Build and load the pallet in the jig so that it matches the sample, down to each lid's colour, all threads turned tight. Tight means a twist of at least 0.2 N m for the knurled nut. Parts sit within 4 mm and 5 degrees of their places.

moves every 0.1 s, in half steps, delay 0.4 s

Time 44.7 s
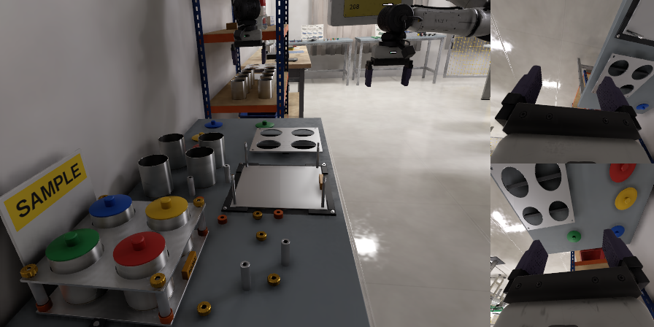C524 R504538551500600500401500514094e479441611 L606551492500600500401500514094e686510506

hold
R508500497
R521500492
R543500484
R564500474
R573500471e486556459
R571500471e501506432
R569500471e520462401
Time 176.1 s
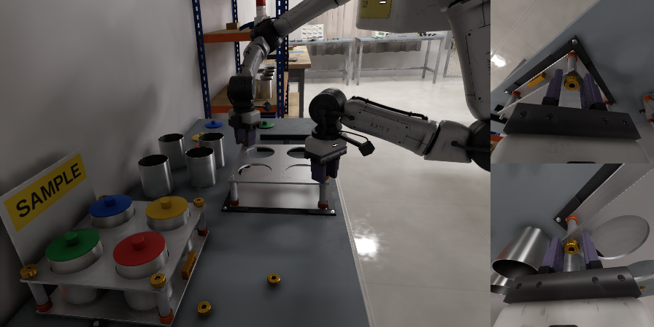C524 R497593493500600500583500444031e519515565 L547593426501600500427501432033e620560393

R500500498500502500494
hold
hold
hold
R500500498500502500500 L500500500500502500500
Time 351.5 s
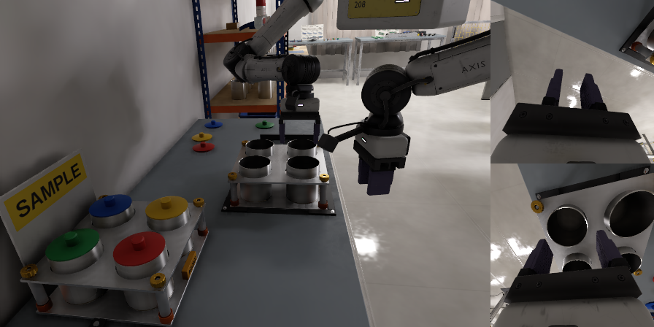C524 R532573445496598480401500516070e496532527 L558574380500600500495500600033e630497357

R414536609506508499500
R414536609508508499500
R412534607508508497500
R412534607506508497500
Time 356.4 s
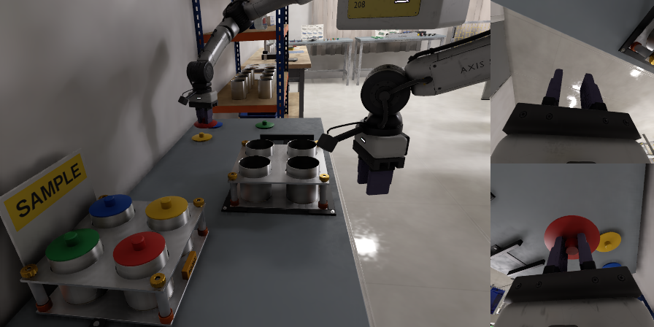C524 R461584533499600500408499540021e496497595 L557574380500600500495500600033e630497357

R585500389
R586500391
R586500391
R586498391e492554398
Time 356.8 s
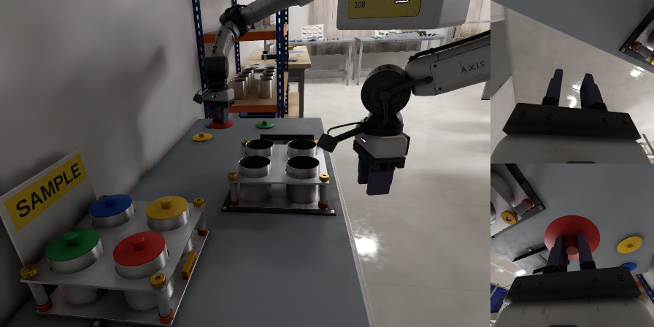C524 R480580508500600500408500540021e491505584 L558574380500600500495500600033e630497357

R585498389e497550390
R583498389
R586500391
R586500391
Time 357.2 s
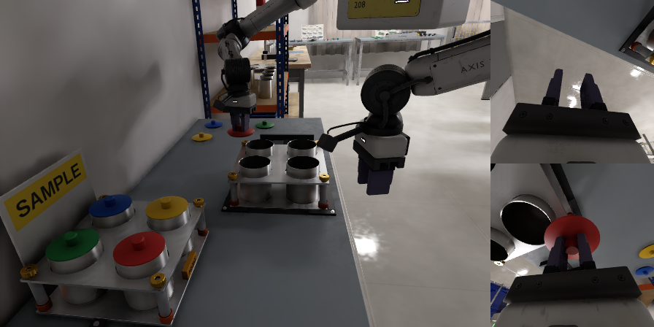C524 R496580488500600500408500540021e489515571 L558574380500600500495500600033e630497357

R586500391
R582498393
R573498406e534518394
R561498424
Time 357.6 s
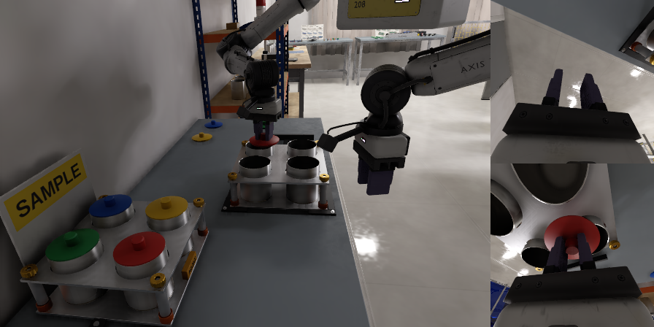C524 R516580463500600500408500540021e492528541 L558574380500600500495500600033e630497357

R541500448
R525500469
R511500487
hold
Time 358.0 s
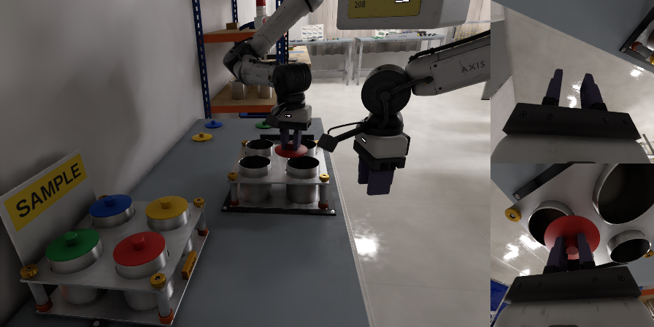C524 R531580443500600500408500540021e499532518 L558574380500600500495500600033e630497357

hold
R500500500
hold
hold
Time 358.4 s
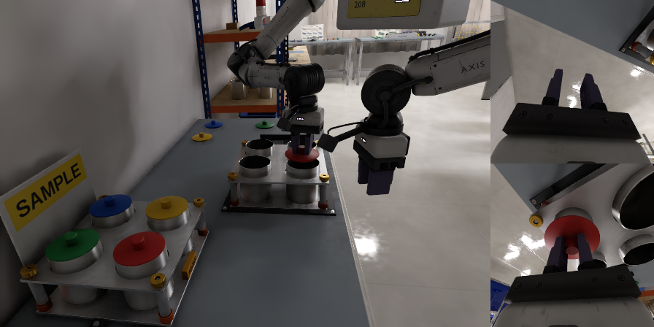C524 R534580439500600500408500540021e501533514 L558574380500600500495500600033e630497357

hold
R502506504
R505514510
R507520511
R507520511
R503518506
R500516502
R498516500
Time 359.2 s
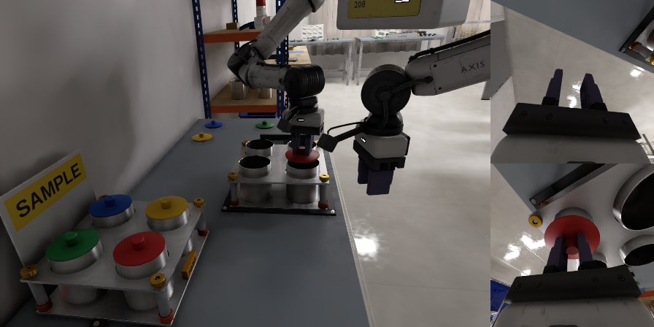C524 R535581440500600500408500540021e502534514 L558574380500600500495500600033e630497357

R500514500
R500510500
R500504500500500500513
hold
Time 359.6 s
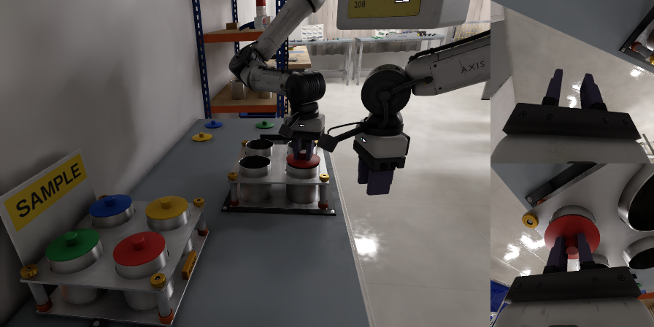C524 R536585441500600500408500540021e503535516 L558574380500600500495500600033e630497357

hold
hold
hold
hold
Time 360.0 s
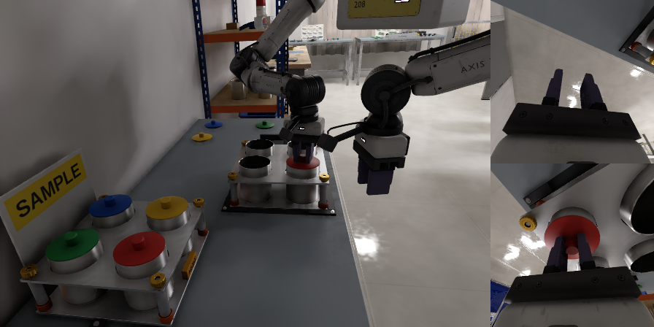C524 R536587441500600500408500540021e503536516 L558574380500600500495500600033e630497357

hold
hold
R500486500500500500505
R500468500
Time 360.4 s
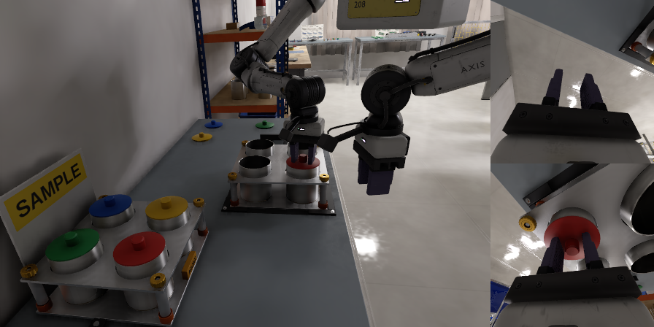C524 R536587441500600500408500540034e503536516 L558574380500600500495500600033e630497357

R496440504
R489426515
R472440541
R453470569e459476570
R436500599e456476607
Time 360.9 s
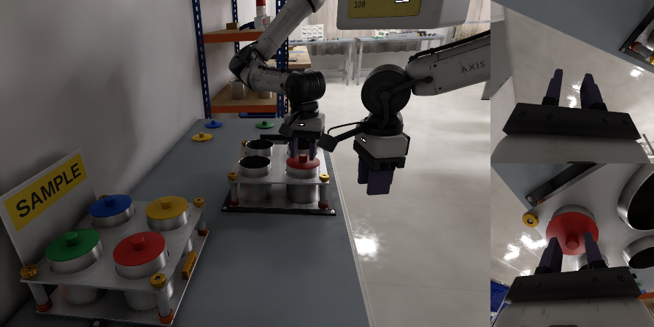C524 R536581441500600500408500540039e501534516 L558574380500600500495500600033e630497357

R425518614e465474630
R422526620e474470639
R420528621e482462639
R420526621
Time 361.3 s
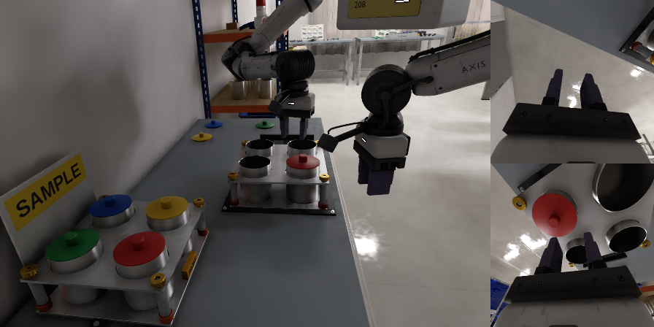C524 R527573454500600500408500540039e494529529 L558574380500600500495500600033e630497357

R420526621
R419526619
R419526619
R420526621
